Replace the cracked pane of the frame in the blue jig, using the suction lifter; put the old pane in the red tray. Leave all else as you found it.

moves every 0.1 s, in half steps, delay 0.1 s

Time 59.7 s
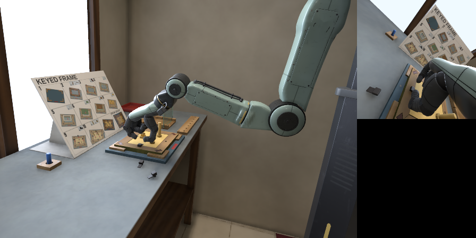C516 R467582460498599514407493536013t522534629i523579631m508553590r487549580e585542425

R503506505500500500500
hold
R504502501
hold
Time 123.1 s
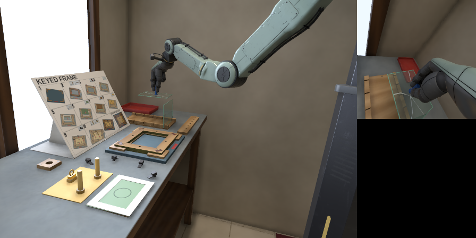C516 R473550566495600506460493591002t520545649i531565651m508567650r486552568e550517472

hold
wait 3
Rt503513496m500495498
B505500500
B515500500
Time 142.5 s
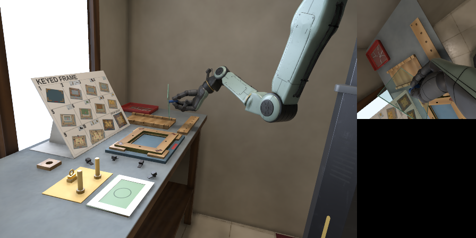C516 R499559538401516499515593535002t520545649i531565650m508567650r486552568e587540444

R495492480523474492500
R494492482525474492500
R493494480525474492500
R492494477523474492500
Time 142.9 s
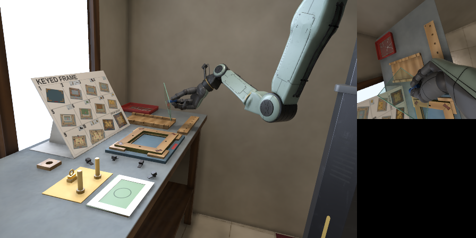C516 R497558534405524483512584554002t520545649i531565650m508567650r486552568e587540444

R492494477523474492500
R491494479525474492500
R491496479525474492500
R491496479523474492500
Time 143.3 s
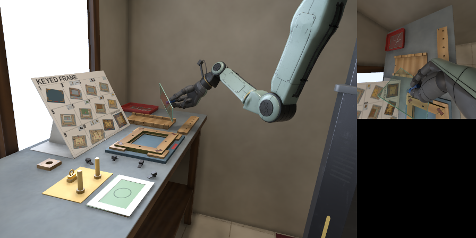C516 R495557528411535470505571570002t520545649i531565650m508567650r486552568e586540444

R492496477523472492500
R490496477523472492500
R489498478523474492500
R491498479525474492500
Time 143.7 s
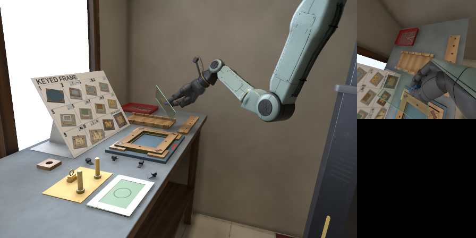C516 R493557524420546461495560580002t520545649i531565650m508567650r486552568e585540444

R490498475524474494500
R490498475522474494500
R490500477523472492500
R488500476523472492500
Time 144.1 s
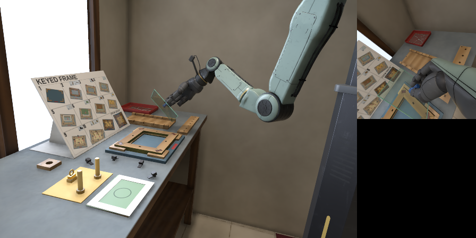C516 R491557519432558455481545587002t520545649i531565650m508567650r486552568e584540444

R488500476522474494500
R488498474524474494500
R490500475524472494500
R488500474522472494500
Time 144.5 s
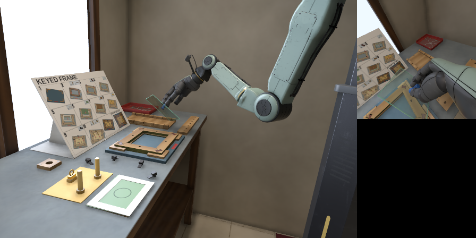C516 R489557514445570454464530588002t520545649i531565650m508567650r486552568e582540443

R488500474522474494500
R489502472522474494500
R487504472522472494500
R487504472524472494500
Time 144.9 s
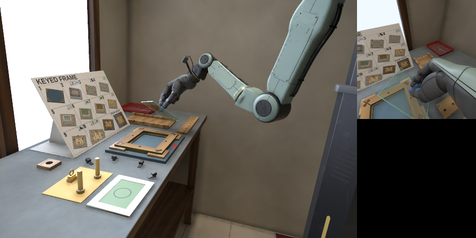C516 R486558508460581458445516582002t520545649i531565650m508567650r486552568e581540442

R487504472524472494500
R489504470522472494500
R489504470522474494500
R487506470522474494500
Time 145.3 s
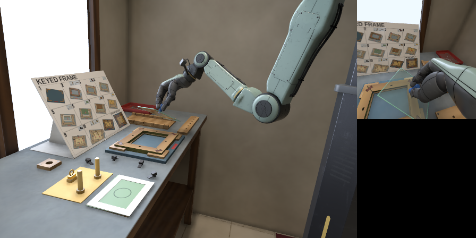C516 R484559502473590467430505571002t520545649i531565650m508567650r486552568e580540441

R487508470522472494500
R488508468524472494500
R488510468524472494500
R488512468522472495500
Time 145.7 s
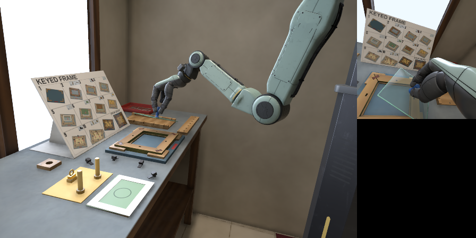C516 R480562495484597480416497554002t520545649i531565650m508567650r486552568e579540438

R488514468522474495500
R487518463522474494500
R487524461522474495500
R484540459518478496500
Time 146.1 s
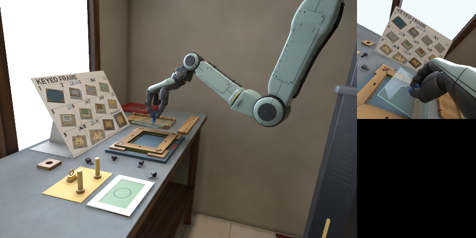C516 R477566487491599494407493535002t520545649i531565650m508567650r486552568e580541435

R484552459511486497500
R491544473504494499500
R502534492
R507520504
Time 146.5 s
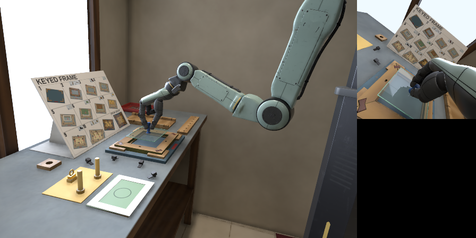C516 R473574480493600500404494528002t520545649i531565650m508567650r486552568e581541432

R510510509499500504500
hold
hold
hold
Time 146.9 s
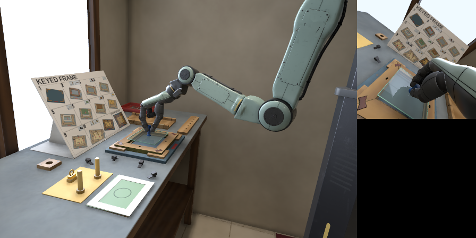C516 R474576481492600499404492528002t520545649i531565650m508567650r486552568e583542432

hold
hold
hold
R501500496
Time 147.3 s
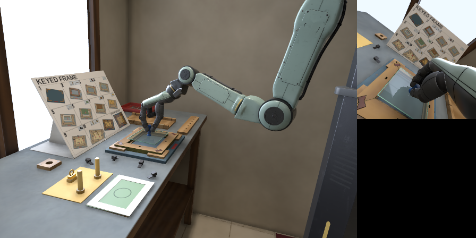C516 R474577481492600499404493528002t520545649i531565650m508567650r486552568e583542432

R501502496
hold
hold
hold
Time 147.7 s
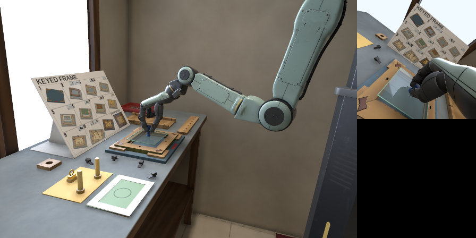C516 R473577480492600500404493528002t520545649i531565650m508567650r486552568e583542432

R505500503
hold
hold
hold
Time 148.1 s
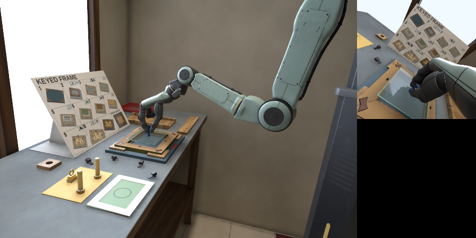C516 R473577480492600500404492528002t520545649i531565650m508567650r486552568e583542432

hold
Rt501513496
hold
hold
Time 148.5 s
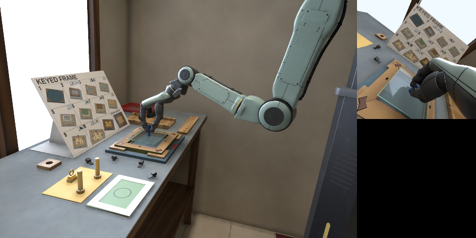C516 R473577481492600499404492528002t520545649i531565650m508567650r486552568e583542432

hold
hold
R507502506
R508502508
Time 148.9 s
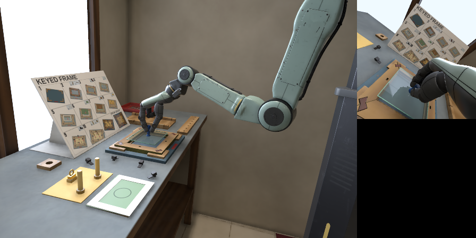C516 R474577480492600500404492528002t520545649i531565650m508567650r486552568e583542432

hold
hold
hold
hold
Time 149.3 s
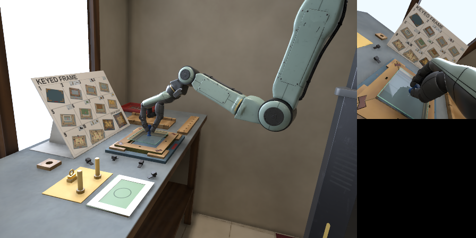C516 R474577481492600500404492528002t520545649i531565650m508567650r486552568e583542432

hold
hold
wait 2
R501506502501498496500
R501512502502498492500
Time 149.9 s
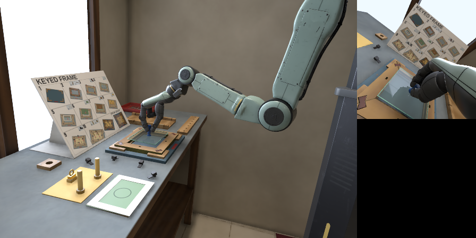C516 R474577481492600500404493528002t520545649i531565650m508567650r486552568e583542432

R502512501
R502508501501500498500
R504510501
R504514501
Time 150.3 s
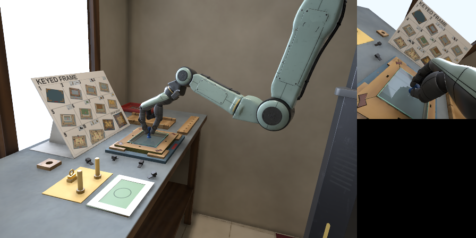C516 R474579481496600501404496527002t520545649i531565650m508567650r486552568e582541432

R504516501
R503514503
R503512503
hold
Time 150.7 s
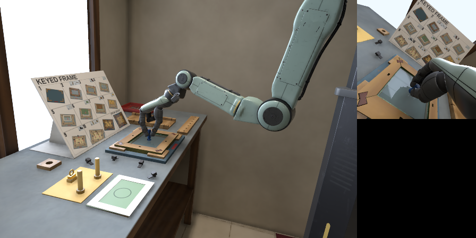C516 R474582481496600501404496527002t520545649i531565650m508567650r486552568e582542432

hold
R495502503495500486500
R488502505491500471500
R486502507489500464500
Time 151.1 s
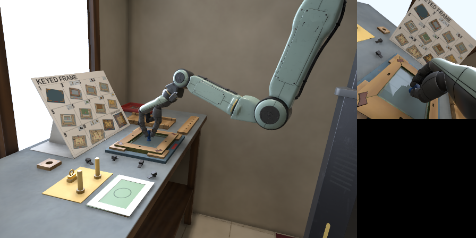C516 R473582481506600498404506527002t520545649i531565650m508567650r486552568e576540436

R488502507489500464500
R490502506491500471500
R495502505494500478500
hold
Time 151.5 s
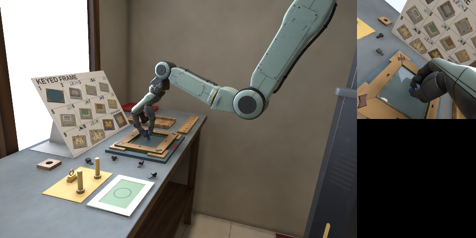C516 R471582482526596492408528526002t520545649i531565650m508567650r486552568e564536442

R501502502499500496500
R504496501
R502488499
R500480485501500504500
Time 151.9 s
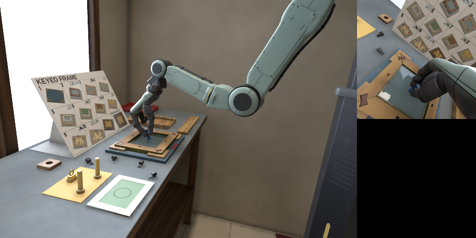C516 R471581482530595491409532526002t520545649i531565650m508567650r486552568e561534444

R494478467
R490484437502500507500
R486492412503500511500
R485498399503500513500
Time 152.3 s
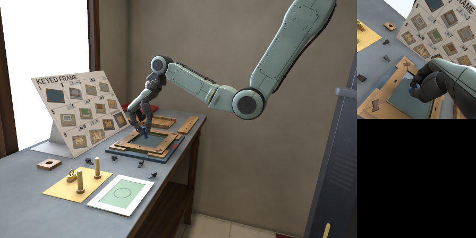C516 R468577469524597493407525527002t520545649i531565650m508567650r486552568e564537437

R484502396503500513500
R485502395503502513500
R484502396503502513500
R482502396503500513500
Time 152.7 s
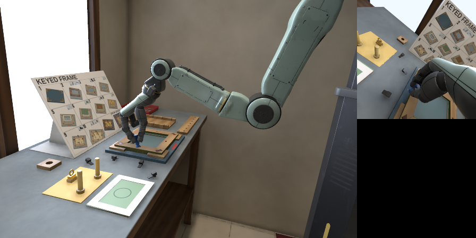C516 R464577448516599496405516528002t520545649i531565650m508567650r486552568e570539430

R482502396503500513500
R483502394503500513500
R482500396503500513500t503513496i498493498
R484502396503500513500
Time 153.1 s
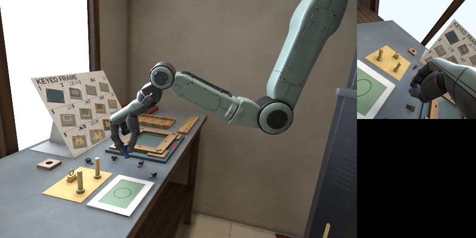C516 R459576422505600499404505529002t520545649i531565650m508567650r486552568e575541422

R484504396503500513500
R485506401503502511500
R486508412501500511500
R491514440500500508500
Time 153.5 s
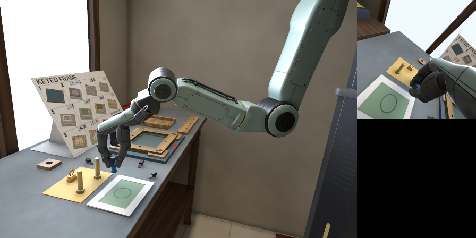C516 R455577400496600502404496529002t521545649i531566651m508567650r486552568e574540417

R496518468501500504500
R499514487
R502510499
R503506503498500501500
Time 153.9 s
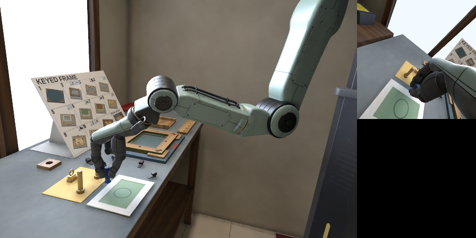C516 R454580395494600503405494529002t521545649i531566651m508567650r486552568e574540415

hold
hold
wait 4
R502502501t501513496
hold
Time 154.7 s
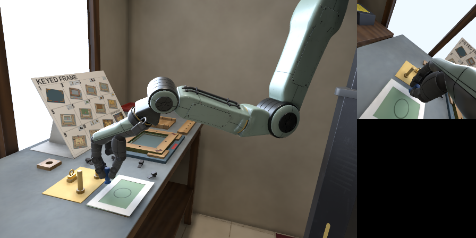C516 R454581395494600502405494529002t521545649i531566651m508567650r486552568e575540416

hold
R501500502
hold
R501504502
R503516503498500501500
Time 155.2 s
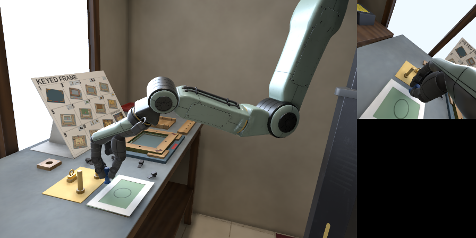C516 R454581395494600502405494529002t520545649i531566651m508567650r486552568e574540416

R503526503496500501500
R503526505494500500500
R503518505
R503512503
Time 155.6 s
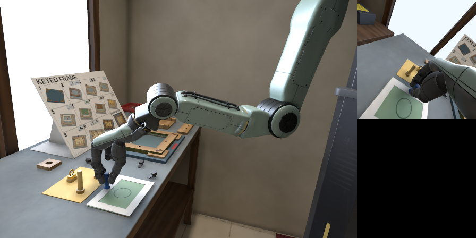C516 R454585396494600499405494529002t520545649i531566651m508567650r486552568e575541416

R504508501
hold
R503508503498500499500
hold
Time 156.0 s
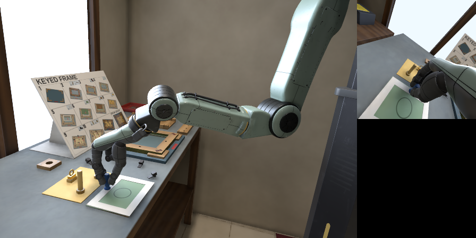C516 R454585396493600498405494530002t520545649i531566651m508567650r486552568e576541417

hold
R504502501
R504494501
R502478501
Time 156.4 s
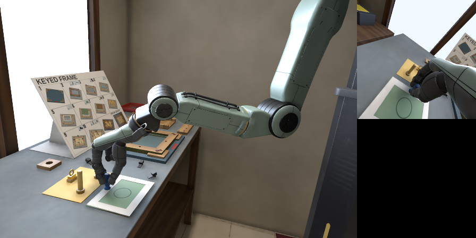C516 R454585396493600498405494530002t520545649i531566651m508567650r486552568e576541417

R502464507
R505458535
R509460567
R511476590
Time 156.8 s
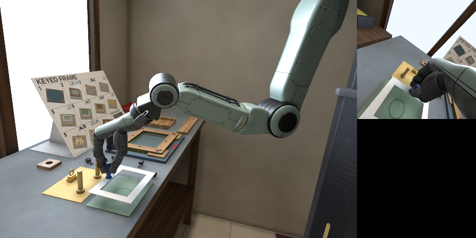C516 R454576403493600498405494529002t520545649i531566651m508567650r486552568e576541418

R513494601
R514502605
R512502604
R512502604t500512496i497491497
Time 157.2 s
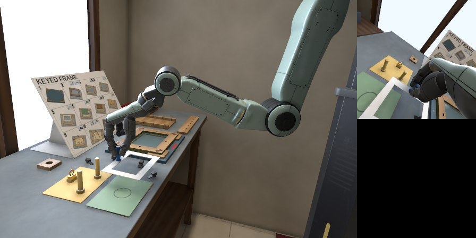C516 R456575423494600497405495529002t520545649i531566651m508567650r486552568e579542422

R513502607
R513502607
R514502605
R514502605
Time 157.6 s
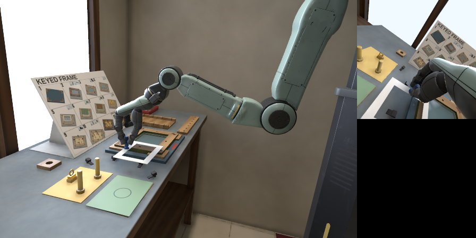C516 R458575445494600497405495529002t520545649i531566651m508567650r486552568e579541426

R514502605
R514502605500500500500
R512500604
R513502599
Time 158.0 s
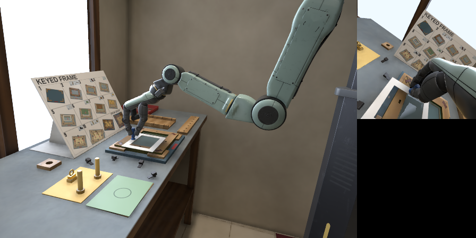C516 R460575471494600497404495529002t520545649i531566651m508567650r486552568e574540433

R512504586502500501500
R509508560
R507508535
R504508516
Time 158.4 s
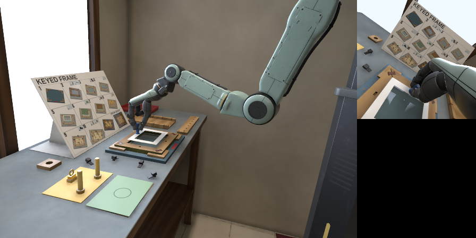C516 R462577485493600497404494529002t520545649i531566651m508567650r486552568e572539439

R504508507
hold
hold
hold
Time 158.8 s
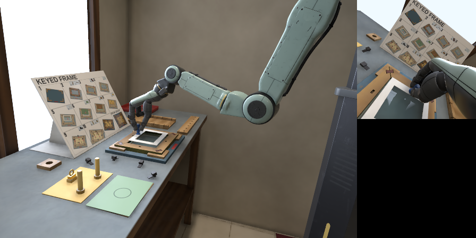C516 R462577486493600498404494529002t520545649i531566651m508567650r486552568e572539439

hold
R502502501
hold
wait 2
R502504499499502496500
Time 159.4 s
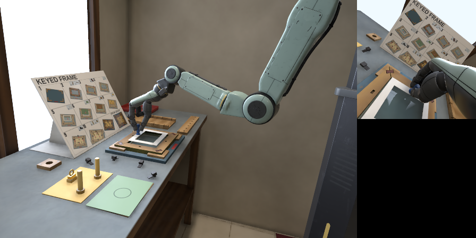C516 R462578486493600498404494529002t520545649i531566651m508567650r486552568e572539439

R501506496500506492500
R501508498
R500508500
R502510501
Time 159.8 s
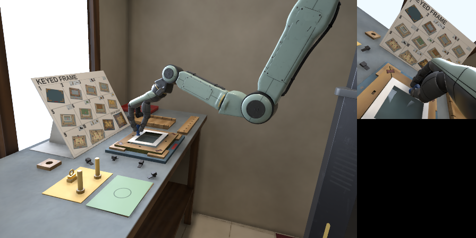C516 R461578485497600498405498531002t520545649i531566651m508567650r486552568e570538439

R504512501
R506514502498500499500
R504514501
R501510502
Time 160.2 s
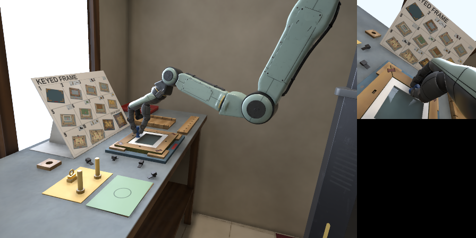C516 R462581485497600498405498531002t520545649i531566651m508567650r486552568e571538439

hold
R504504501
hold
hold
R510504501505500514500
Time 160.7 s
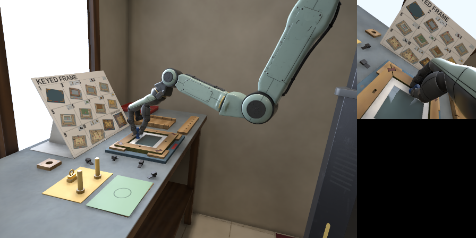C516 R461582485497600497405498531002t520545649i530565651m508567650r486552568e571538439

R517504498511500530500
R522504495511502536500
R522504495512502534500
R517504498509500529500
